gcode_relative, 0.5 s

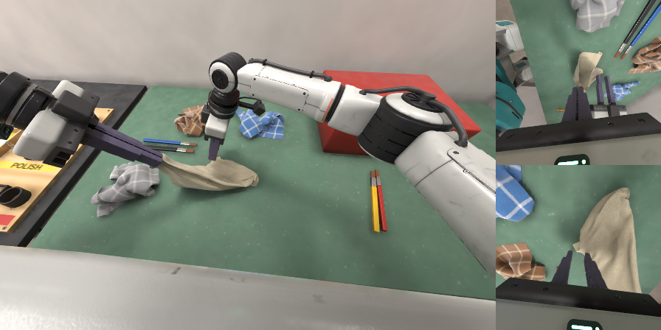R 482 149 847, 0 27 -96, -100 2 0, 30. L 344 225 979, 19 -55 -82, 94 33 -1, 2. Base. Head 6 54. Camera 142 7 1268, 58 6 -81, 10 -99 0

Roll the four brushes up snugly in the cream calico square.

T1 G91 G1 X-0.1 Y0.2 Z-22.7
T2 G91 G1 X0.0 Y0.0 Z0.0 A0.0 B0.0 C0.0 S0.0
